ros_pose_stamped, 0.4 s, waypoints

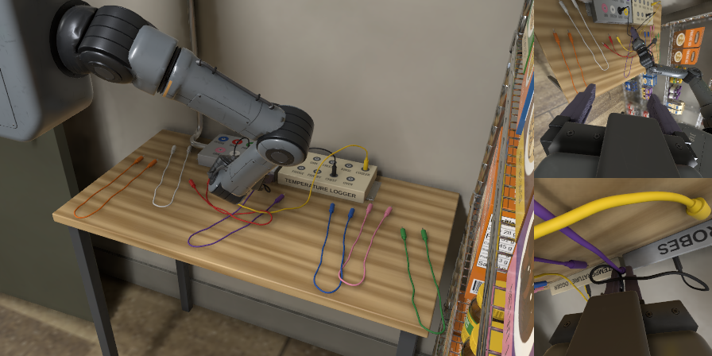R 491 -323 48, 83 -18 -52, 29 95 14, 12. L 350 145 372, 3 -73 -68, -32 -65 69, 94. Base. Camera -647 -811 844, 77 33 -54, 39 -92 0
right_pose: {position: {x: 0.4908, y: -0.3234, z: 0.0476}, orientation: {x: 0.163, y: 0.858, z: -0.010, w: 0.487}}
right_gripper: {position: 0.0117}
left_pose: {position: {x: 0.3503, y: 0.1447, z: 0.3722}, orientation: {x: 0.906, y: -0.144, z: 0.077, w: 0.391}}
left_gripper: {position: 0.0940}
base: {forward: 0.0000, left: 0.0000, turn_left: 0.000}

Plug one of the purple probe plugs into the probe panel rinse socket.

right_pose: {position: {x: 0.4953, y: -0.3214, z: 0.1181}, orientation: {x: 0.424, y: 0.792, z: 0.149, w: 0.413}}
right_gripper: {position: 0.0058}
left_pose: {position: {x: 0.3504, y: 0.1446, z: 0.3726}, orientation: {x: 0.906, y: -0.144, z: 0.077, w: 0.391}}
base: {forward: 0.0000, left: -0.0001, turn_left: 0.000}
